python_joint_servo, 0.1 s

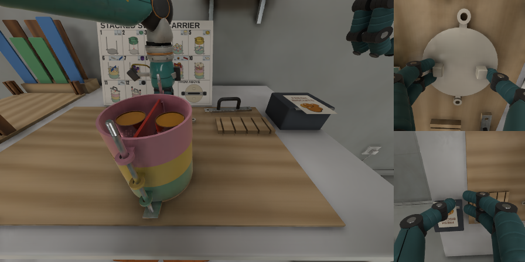R joints 97 78 -77 115 105 -88 -31, 403 -249 224, 1 0 -100, 3 100 0, 10, tips 0 -14 145, 12 13 146, -12 14 147. L joints 82 32 -73 70 -99 83 54, 536 82 35, 0 0 -100, 100 1 0, 72, tips 0 47 145, 12 -43 147, -12 -42 147. Torso joints 484. Base. Head 0 37. Camera 195 0 234, 80 0 -60, 0 -100 0
right.servo_j([1.699, 1.370, -1.337, 2.008, 1.829, -1.529, -0.540])
right.gripper.move(0.010)
right.move_thumb(0.000, -0.014, 0.145)
right.move_index(0.012, 0.013, 0.146)
right.move_middle(-0.012, 0.014, 0.147)
left.servo_j([1.429, 0.559, -1.278, 1.214, -1.720, 1.442, 0.949])
left.gripper.move(0.072)
left.move_thumb(0.000, 0.047, 0.145)
left.move_index(0.012, -0.043, 0.147)
left.move_middle(-0.012, -0.042, 0.147)
torso.move(0.484)
base.move(0.000, 0.000, 0.000)
head.move(-0.001, 0.649)

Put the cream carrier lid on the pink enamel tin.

right.servo_j([1.699, 1.370, -1.337, 2.009, 1.829, -1.529, -0.539])
right.move_index(0.012, 0.013, 0.147)
right.move_middle(-0.012, 0.013, 0.147)
left.servo_j([1.437, 0.579, -1.268, 1.242, -1.707, 1.452, 0.945])
left.gripper.move(0.056)
left.move_thumb(0.000, 0.032, 0.144)
left.move_index(0.012, -0.031, 0.146)
left.move_middle(-0.012, -0.031, 0.146)
